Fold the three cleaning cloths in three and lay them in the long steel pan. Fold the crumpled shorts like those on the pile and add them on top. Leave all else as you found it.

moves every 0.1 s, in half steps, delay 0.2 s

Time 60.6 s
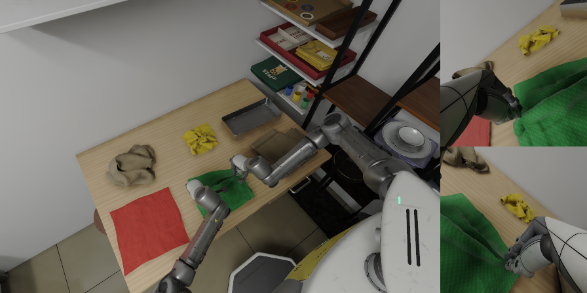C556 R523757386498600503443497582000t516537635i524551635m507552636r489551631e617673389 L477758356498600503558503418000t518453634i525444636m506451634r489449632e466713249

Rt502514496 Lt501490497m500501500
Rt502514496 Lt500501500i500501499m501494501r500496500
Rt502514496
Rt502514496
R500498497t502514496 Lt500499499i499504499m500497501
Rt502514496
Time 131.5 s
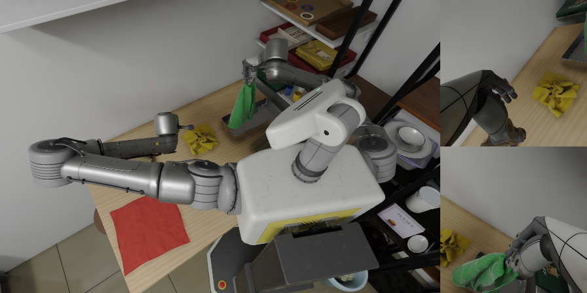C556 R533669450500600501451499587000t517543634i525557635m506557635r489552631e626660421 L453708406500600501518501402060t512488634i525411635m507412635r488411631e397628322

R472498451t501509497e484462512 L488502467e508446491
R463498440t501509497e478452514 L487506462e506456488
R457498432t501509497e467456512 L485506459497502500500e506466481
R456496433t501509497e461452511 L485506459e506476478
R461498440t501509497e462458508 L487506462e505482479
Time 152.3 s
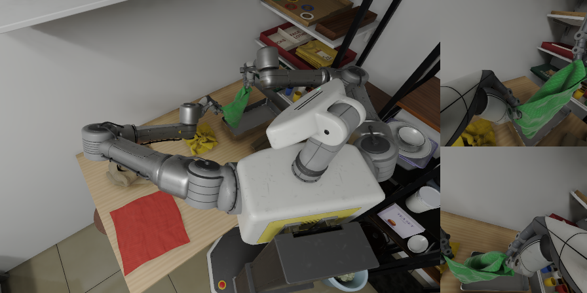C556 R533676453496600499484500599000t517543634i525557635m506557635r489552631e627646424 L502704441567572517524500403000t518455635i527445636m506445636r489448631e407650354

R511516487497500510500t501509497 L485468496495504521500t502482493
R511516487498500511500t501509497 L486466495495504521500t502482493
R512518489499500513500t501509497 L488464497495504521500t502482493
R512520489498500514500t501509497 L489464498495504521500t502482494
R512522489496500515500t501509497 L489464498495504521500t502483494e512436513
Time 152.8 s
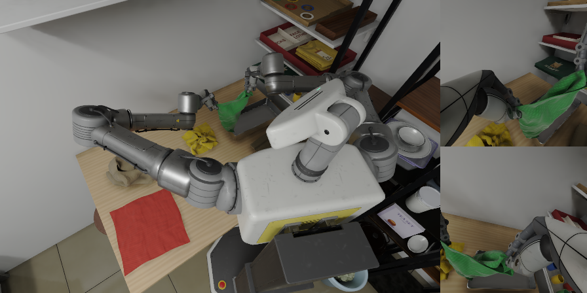C556 R535680450488599498484500599000t517543634i525557635m506557635r489552631e632651422 L497697440555583512521500402000t518454635i527445636m506445636r489448631e407634356

R510522490497500517500t501509497 L489464498497504520500t502483494e513440511
R511522492497500517500t501509497 L493464498497504520500t502483493
R511524492497500517500t501509497 L493466498496502518500t502483493
R508524494497500517500t501509497 L496466498496502518500t502483493
R506524495497500520500t501509497 L498468497497502517500t502483494
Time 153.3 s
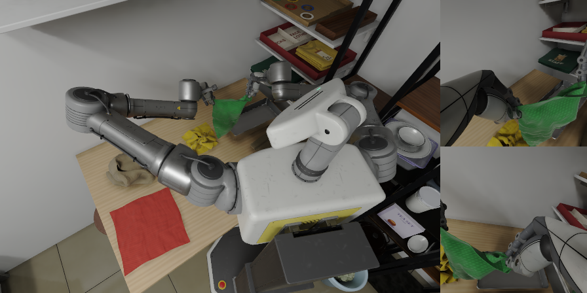C556 R537686448474596495483501599000t517543634i525557635m506557635r489552631e640660417 L493689440540591507518500402000t518454635i527445636m506445636r489448631e410618358

R506522495499500518500t501509497 L502468499498502514500t502483494
R506522495497500517500t501509497 L502470499497500512500t502483494
R503522498496500515500t501508497 L504470499498500511500t502483494
R500522497497500517500t501508497 L507470500498500511500t502483494
R498522497497500517500t501509497 L510472500498500511500t502483494
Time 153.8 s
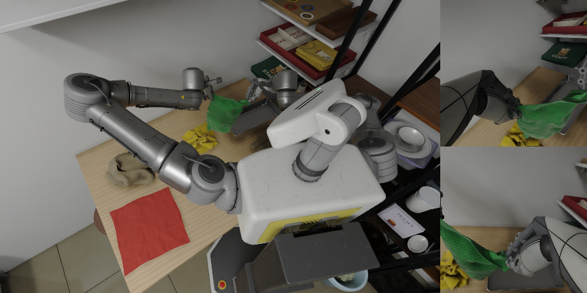C556 R538692447461592493483500599000t517543634i525557636m506557635r489552631e647669411 L492682440529596505517500401000t518454635i527444636m506445635r489448631e413609360

R495522496497500517500t501508498e512532479 L514472499498500511500t502483494e524468519
R492522496497500517500t501508498e509534478 L520472500498500511500t502483494
R491524494497500520500t501508498e507538475 L520472500498500511500t502483494
R489524496497502520500t501508497m500498499 L523472501499500508500t502483494
R488524497497502520500t501508497r500499500 L524472502499500508500t502483494
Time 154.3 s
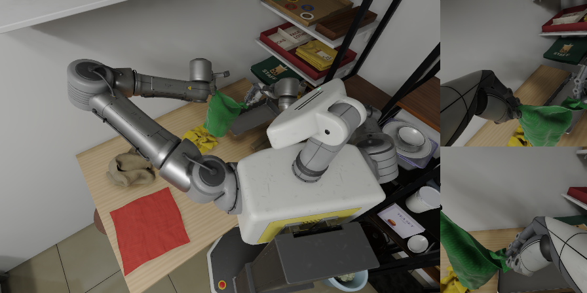C556 R536698447447584490483501599000t517543634i525558636m506557635r489552631e651678405 L495675441519598503517500401000t518454635i528444636m506445636r489448631e418601363

R485524496497500520500t501508497 L527474503499500508500t502483494
R485524496497500520500t501509497 L530474503499500506500t502483494
R485522496499500518500t501509497 L531476502499500506500t502483494
R485520496497500517500t501509497 L528476501t502483493
R486518498498500514500t501509497 L526482501500500503500t502483493
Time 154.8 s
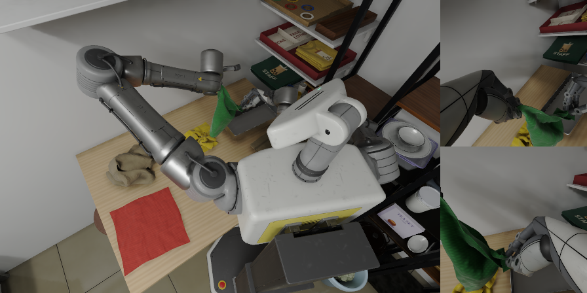C556 R531704447433573488483501599000t517544634i525558636m506556634r489552631e651689398 L501668442513599502517500401000t518454635i528444636m506445636r489448631e425595368

R489514498498502511500t501509497 L520486500500500503500t502483494
R493506498500502507500t501509497 L512490499t502483494
Rt501509497 Lt502483494
Rt501509497 Lt502483494
Rt501509497 Lt502483494
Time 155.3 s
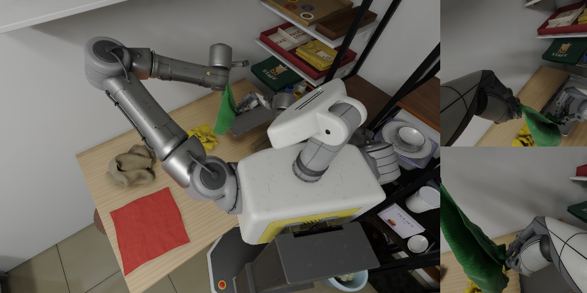C556 R528708447426566487484500599000t517544634i525558636m506556634r489552631e649696393 L506665442510600501517499401000t518454635i528444636m506445636r489448631e430592372

R500500497t501509497 Lt502483494
Rt501509497 Lt502483494
Rt501509497 Lt502483493
R499500498t501509497 Lt502483493
Rt501509497 Lt502483493
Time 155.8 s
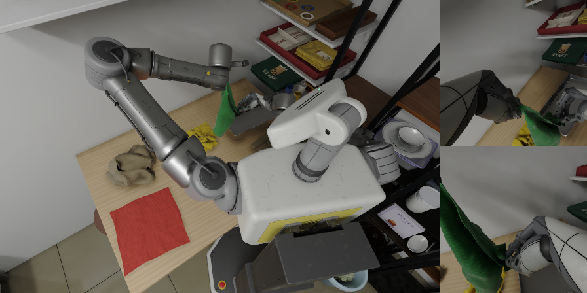C556 R528708447426566488484500599000t517544634i525558636m506556634r489552631e649697393 L506665442510600501517500401000t518453635i528444636m506445636r489448631e430592372

Rt501509497 Lt502483494
Rt501509497 Lt502483494
Rt501509497 Lt502483494
Rt501509497 Lt502483494
Rt501509497 Lt502483494
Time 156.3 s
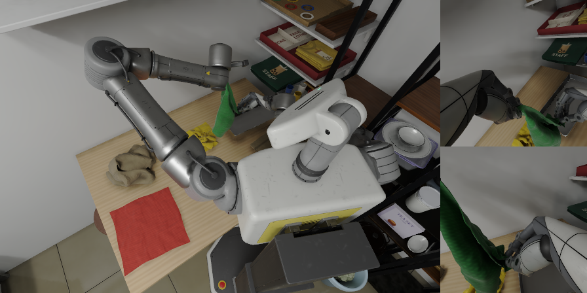C556 R528708447426566488484500599000t517544634i525558636m506556634r489552631e649697393 L506665442510599501517500401000t518454635i528444636m506445635r489448631e430592372

Rt501509497 Lt502483494
Rt501509497 Lt502483494
Rt501509497 Lt502483494
Rt501509497 Lt502483494
Rt501508498i499493498 Lt502483493
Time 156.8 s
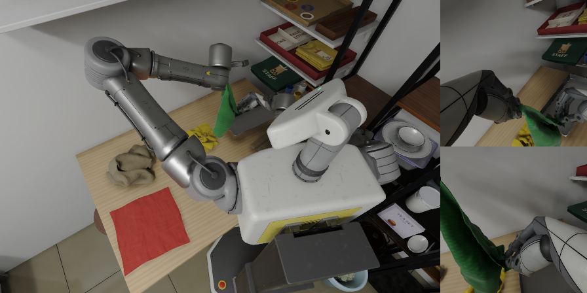C556 R528708447426566488484500599000t517544634i525558636m506556634r489552631e649697393 L506665442510599501517500401000t518453635i528444636m506445636r489448631e430592372

Rt500503499i500498499m500503501r500506501 Lt502483493
Rt498491500i500509500m500512501r500511500 Lt502483493
Rt497483500i500517500m500513500r500521500 Lt502483494
Rt497482500i500517500m500517500r500516500 Lt502483494
Ri500511500r500509499 Lt502483494
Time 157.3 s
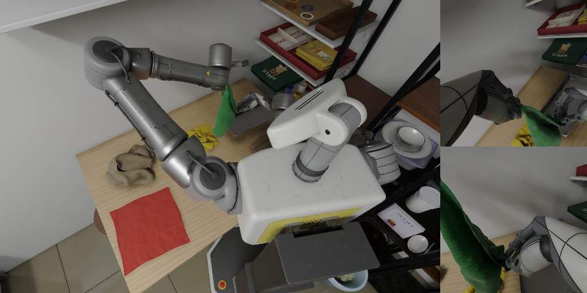C556 R528708447426566488484500599007t517540634i525562635m506563635r489559632e649697393 L506665442510599501517500401000t518454635i528444636m506445635r489448631e430592372

Rt499495500r500507500 Lt502483494
Lt502483494
Lt502483494
R507498500500500503500 Lt502483494
R516498501 Lt502483494
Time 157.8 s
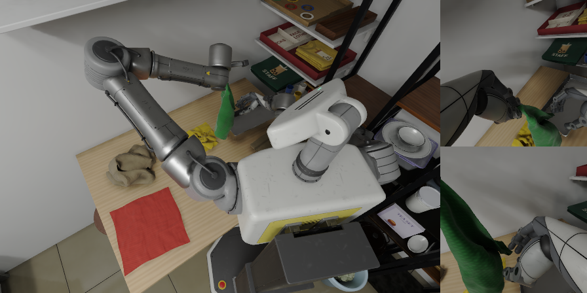C556 R528708447426566488484500599036t514524634i525576636m506577635r489577632e649697393 L506665442510599501517500401000t518453635i528444636m506445636r489448631e430592372

R525500504499498506500 Lt502483493
R529500506499498506500 Lt502483493
R533502508500500507500 Lt502483493
R533502508499500508500e531490487 Lt502483494
R529504506497500510500e528492487 Lt502483494
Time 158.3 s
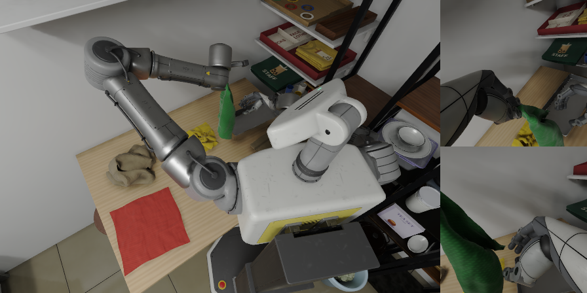C556 R533708448424563486483500599036t514524634i525577636m506577635r489577632e653696391 L506665442510599501517500401000t518454635i528444636m506445635r489448631e430592372

R522504503498500511500e519498486 Lt502483494
R517510500500500510500 Lt502483494
R514516499500500510500 Lt502483494
R512524499498500511500 Lt502483494
R510530500497500512500 Lt502483494
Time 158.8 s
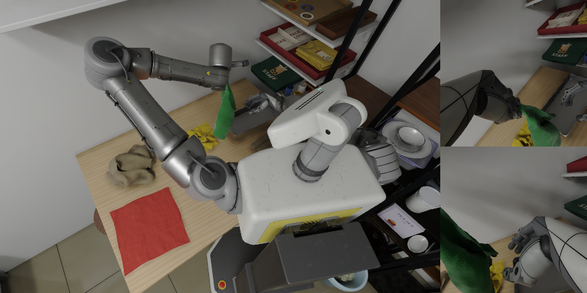C556 R539710450419556486483500598036t514524634i525577636m506577635r489577632e659695386 L506665442510599501517500401000t518454635i528444636m506445636r489448631e430592372

R507534500497500512500 Lt502483494
R506534498498500511500 Lt502483494
R503530498499500508500 Lt502483493
R503522498499502506500 Lt502483493
R500512497501502504500 Lt502483493
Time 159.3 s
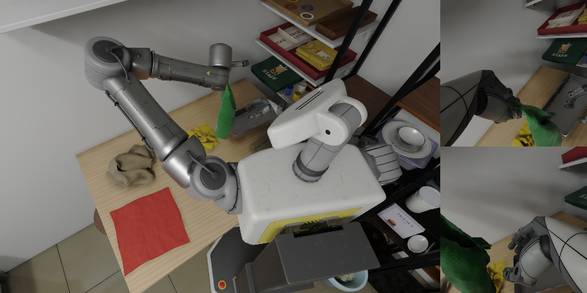C556 R541718450413547484482500598036t514524634i525577636m506577635r489577632e660700380 L506665442510599501517500401000t518453635i528444636m506445636r489448631e430592372

Lt502483494
Lt502483494
Lt502483494
Lt502483494
Lt502483494
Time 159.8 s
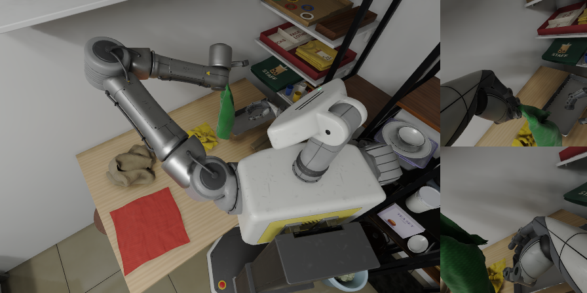C556 R541720450412545485483500599036t514524634i525577636m506577635r489577632e660703378 L506665442510599501517500401000t518454635i528444636m506445635r489448631e430592372

Lt502483494
R499496498 Lt502483494
Lt502483494
Lt502483493
Lt502483493
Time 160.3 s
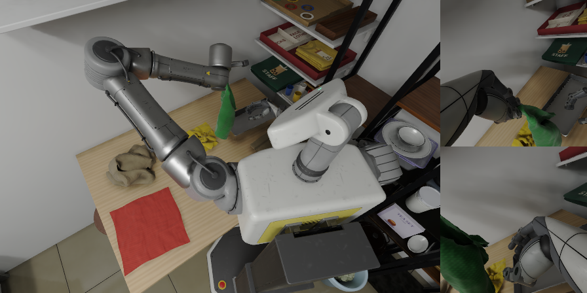C556 R541720450412545485483500599036t514524634i525577636m506577635r489577632e660703378 L506665442510600501517500401000t518453635i528444636m506445636r489448631e430592372

Lt502483493
Lt502483494
Lt502483494
Lt502483494
Lt502483494
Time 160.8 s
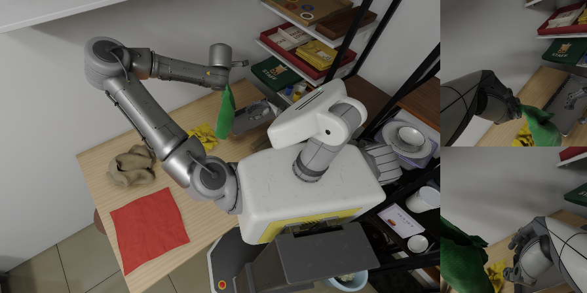C556 R541720450412545485483500599036t514524634i525577636m506577635r489577632e659703378 L506665442510600501517500401000t518454635i528444636m506445635r489448631e430592372

Lt502483494
Lt502483494
Lt502483494
Lt502483494
Lt502483493
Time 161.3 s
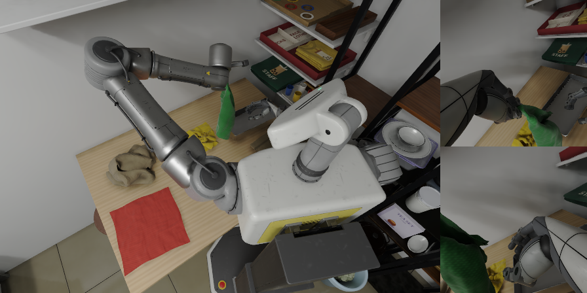C556 R541720450412545485483500599036t514524634i525577636m506577635r489577632e659703378 L506665442510600501517500401000t518453635i528444636m506445636r489448631e430592372

Lt502483493
Lt502483493
Lt502483494
Lt502483494
Lt502483494
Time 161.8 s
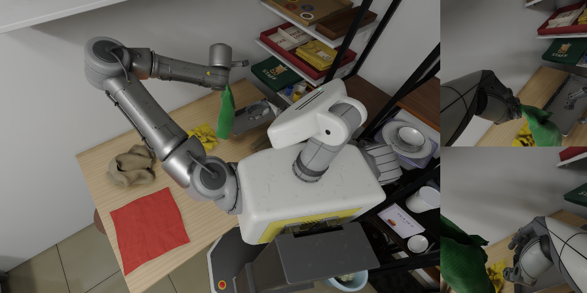C556 R541720450412545485483500599036t514524634i525577636m506577635r489577632e660703378 L506665442510600501517500401000t518454635i528444636m506445635r489448631e430592372

Lt502483494
Lt502483494
Lt502483494
Lt502483494
Lt502483494
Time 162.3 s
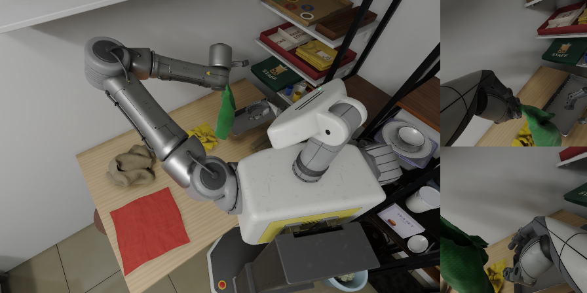C556 R541720450412545485483500599036t514524634i525577636m506577635r489577632e660703378 L506665442510599501517500401000t518453635i528444636m506445636r489448631e430592372

Lt502483494
Lt502483493
Lt502483493
Lt502483493
Lt502483494
